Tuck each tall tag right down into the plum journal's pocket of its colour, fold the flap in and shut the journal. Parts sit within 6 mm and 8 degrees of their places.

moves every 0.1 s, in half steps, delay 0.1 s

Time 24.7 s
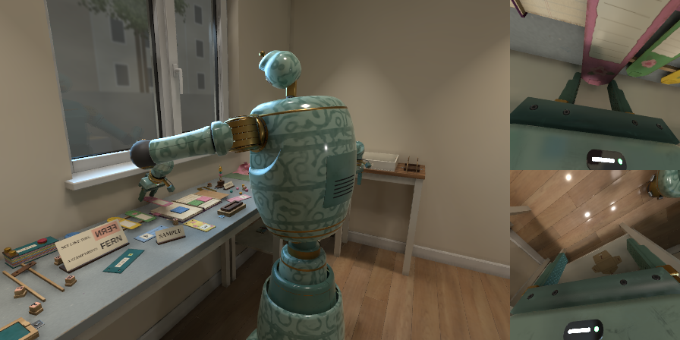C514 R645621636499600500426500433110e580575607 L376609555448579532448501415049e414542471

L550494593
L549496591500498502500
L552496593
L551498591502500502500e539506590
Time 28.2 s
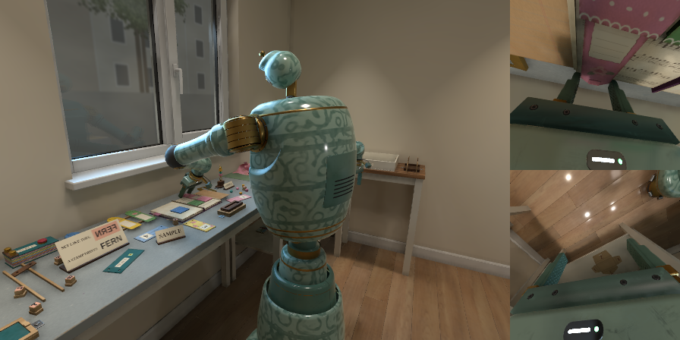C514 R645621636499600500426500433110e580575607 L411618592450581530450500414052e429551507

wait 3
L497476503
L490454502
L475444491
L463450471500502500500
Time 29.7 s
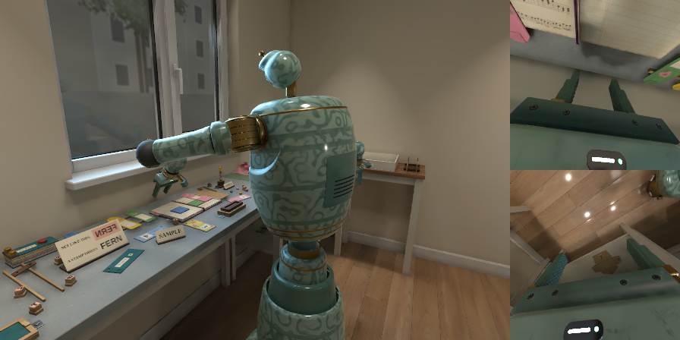C514 R645621636499600500426500433110e580575607 L387608562450581531447501415055e414542475

L441508413
L438514417498502500510
L441522427
L445528439500500500500e503496467
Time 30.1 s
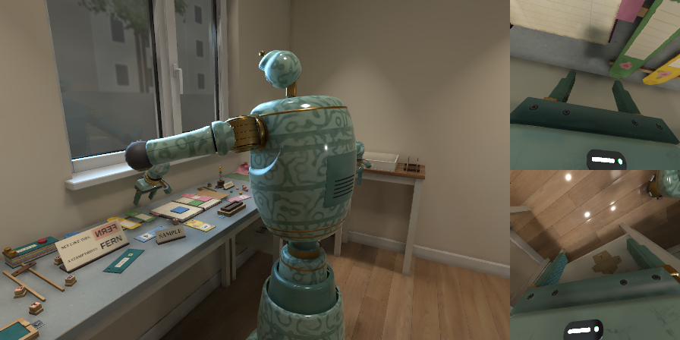C514 R645621636499600500426500433110e580575607 L374609544451582532446500416068e414541458

L465518463
L487506487
hold
hold
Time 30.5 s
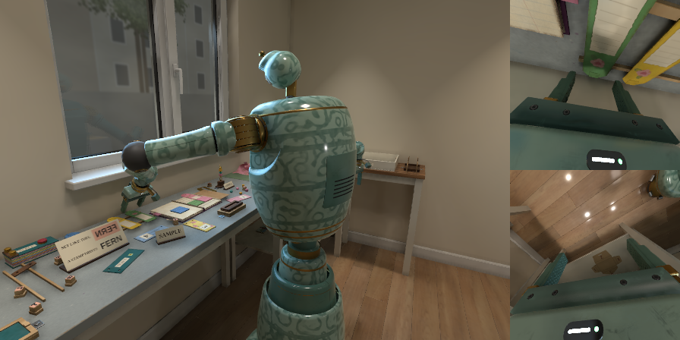C514 R645621636499600500426500433110e580575607 L367613535452582532446500416068e414540454

hold
hold
L502500502
hold
hold
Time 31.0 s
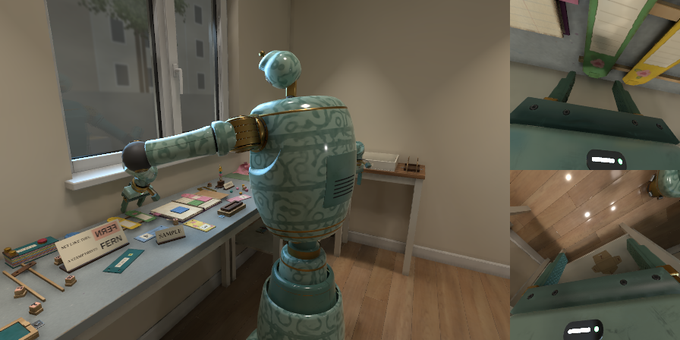C514 R645621636499600500426500433110e580575607 L367614535451582532446500416068e414540454

hold
L490510508500500502497
L479522515
L481528515500500500497
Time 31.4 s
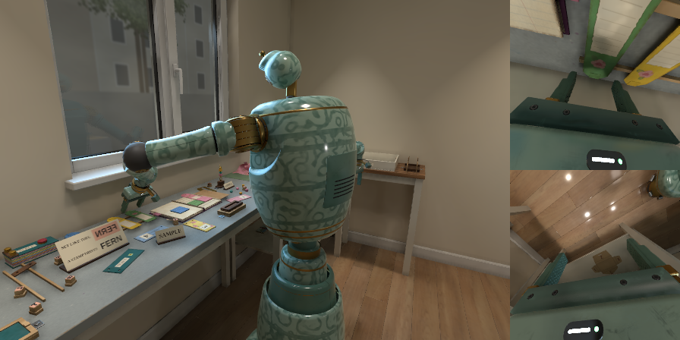C514 R645621636499600500426500433110e580575607 L365615537451581532446500416065e414541455

L489524507
L498514500
hold
hold
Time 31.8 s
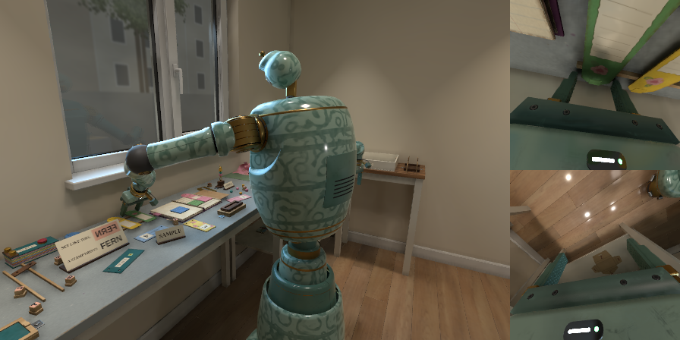C514 R645621636499600500426500433110e580575607 L363620538451581531446500416062e414544459

L500498500500502502494
hold
L500500498500500500500
hold
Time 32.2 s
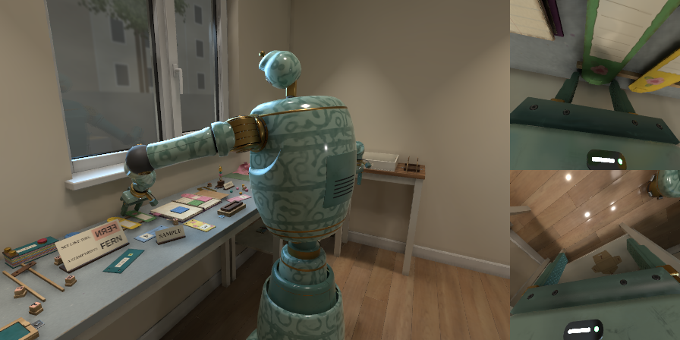C514 R645621636499600500426500433110e580575607 L363619538451581532445500416056e414544459

L500500500500500500490
hold
hold
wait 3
L517468494
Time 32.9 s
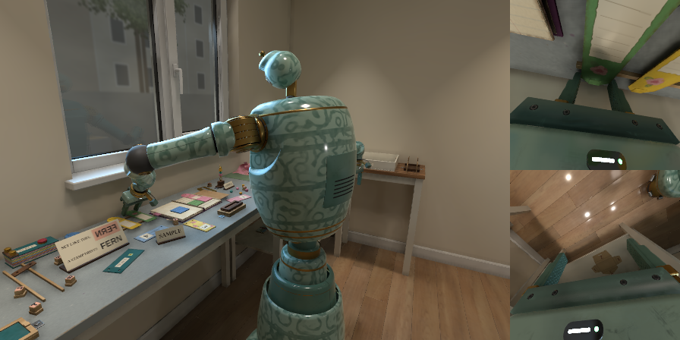C514 R645621636499600500426500433110e580575607 L363620538451581532445500416049e414544459

L534442495
L542446523
L544470558500498502500
L546486586502498502500e496506566
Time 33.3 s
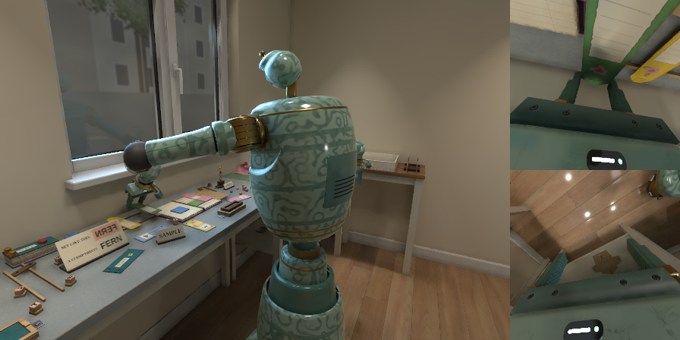C514 R645621636499600500426500433110e580575607 L370611541451581532445500416049e414541456

L548492594503498503500e499508578
L548492594501498504500
L548494596501498504500
L548494596503498503500
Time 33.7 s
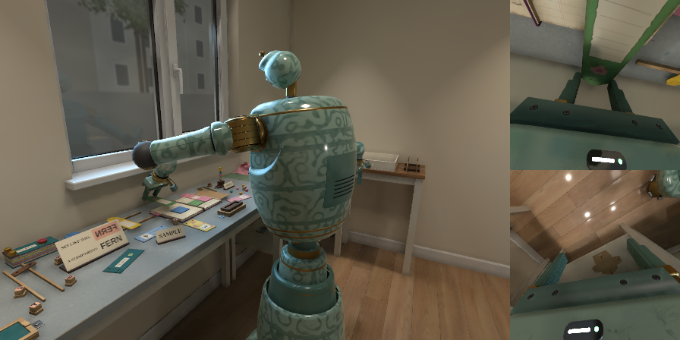C514 R645621636499600500426500433110e580575607 L379609558448579532447500415049e414543471

L548496596503498503500
L535502584e525508583
L524510572503498503500
L508522556
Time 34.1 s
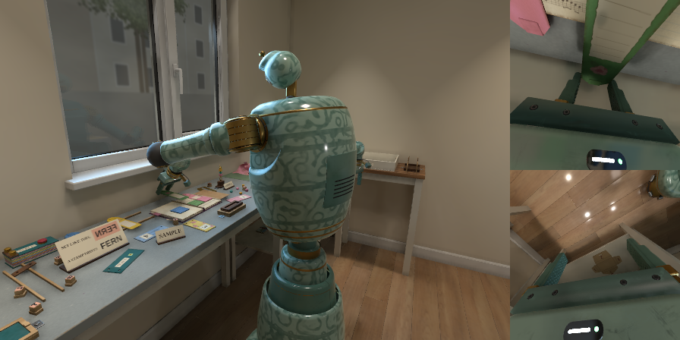C514 R645621636499600500426500433110e580575607 L388609580446578532448500414049e418546490

L499532543503500503500
L495522524
hold
hold
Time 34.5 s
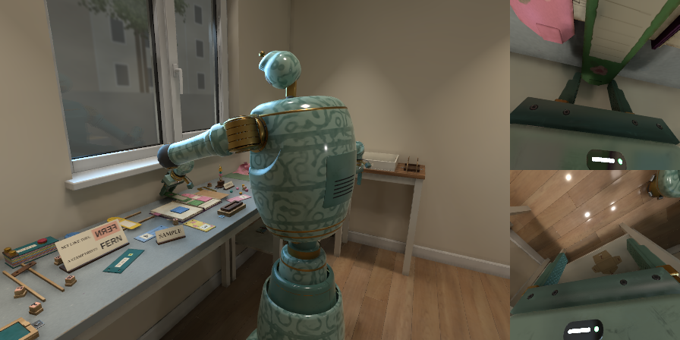C514 R645621636499600500426500433110e580575607 L389614588444576533449500414049e424549500

hold
hold
hold
L501506494500502500500
L505514487500502498500
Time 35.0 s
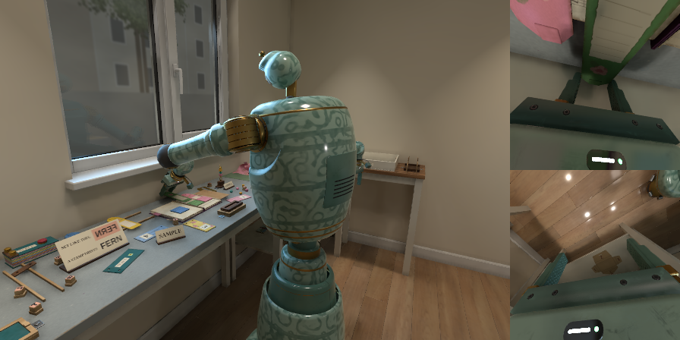C514 R645621636499600500426500433110e580575607 L389614587444576533448500414049e424549500

L516516482497502497500
L527510482497500495500
L534508478496500493500
L538508477496500493500
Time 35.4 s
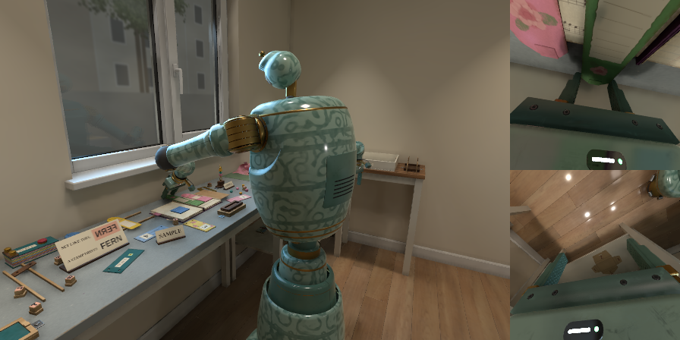C514 R645621636499600500426500433110e580575607 L392617584447578533448500415049e423551497

L540506477497500495500
L538502477497500497500e493496487
L533500480
L523498485
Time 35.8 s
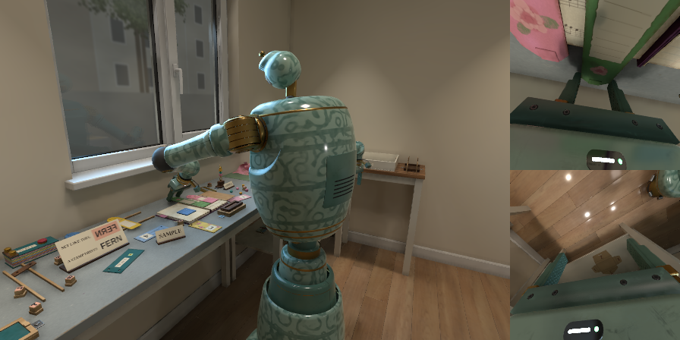C514 R645621636499600500426500433110e580575607 L400618579450581531447500415049e421551493

L512500491500498498500
L505500497500498498503
L502500502500500500500
hold
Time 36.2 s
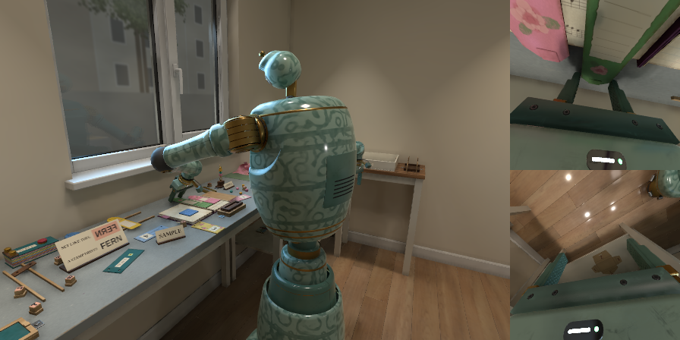C514 R645621636499600500426500433110e580575607 L403618578450581531448500415052e421551492

L500498500
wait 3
L500500500500500500494
hold
hold
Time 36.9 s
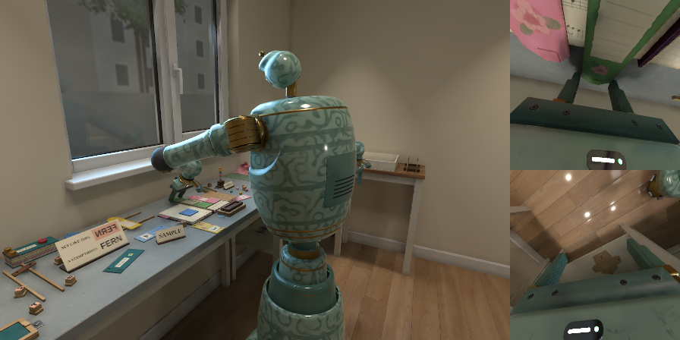C514 R645621636499600500426500433110e580575607 L403618578450581531448500415049e421551492

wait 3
L500498500500498500500
L500498500500496500500
L504498499500496500500
L509498494
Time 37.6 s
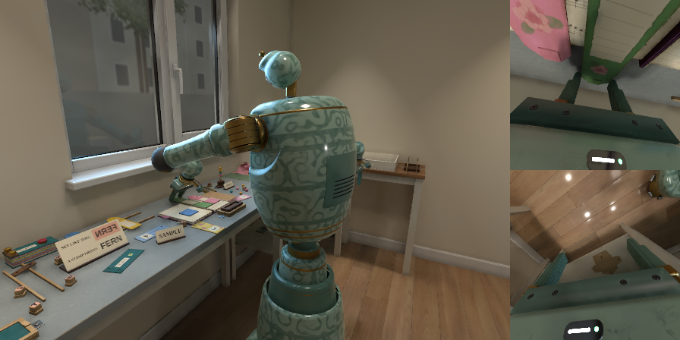C514 R645621636499600500426500433110e580575607 L403618578450581530449500414049e421551493

L509498494
hold
hold
hold
L517498492
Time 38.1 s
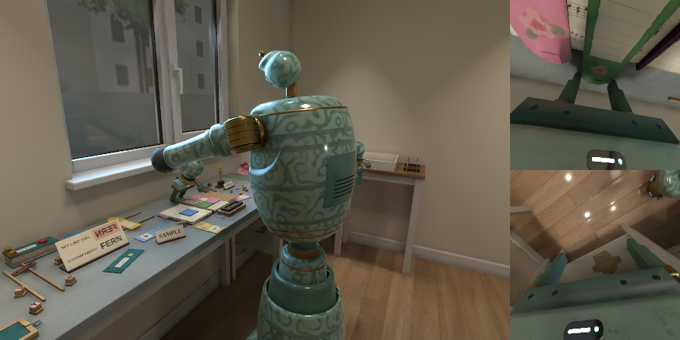C514 R645621636499600500426500433110e580575607 L404618577449581530450500414049e421551492

L531498483
L538498479
L536500480
L531500481
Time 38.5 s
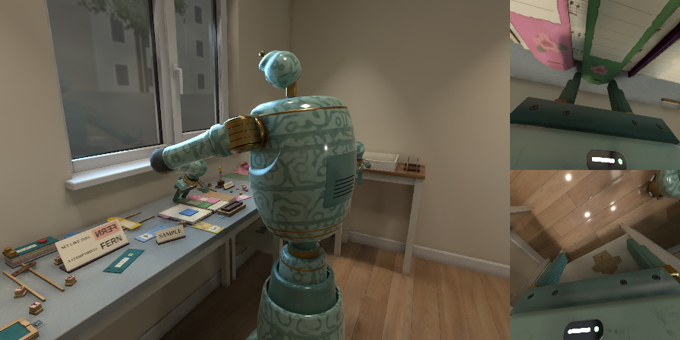C514 R645621636499600500426500433110e580575607 L409618575449581530449500414049e421552490

L524500487
L515500493
L505500497500500500503
hold
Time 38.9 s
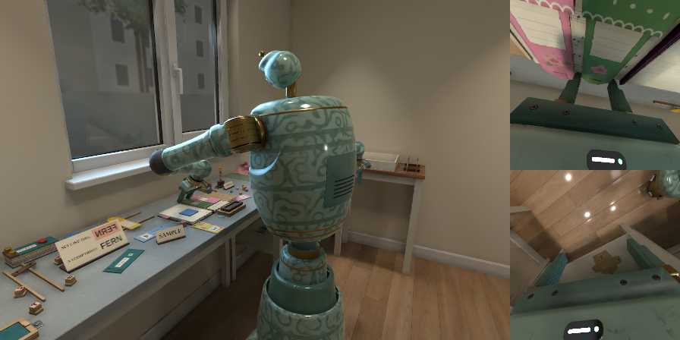C514 R645621636499600500426500433110e580575607 L414618572449581530450500414049e420553489

hold
hold
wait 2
L497478503e495482503
L495458503
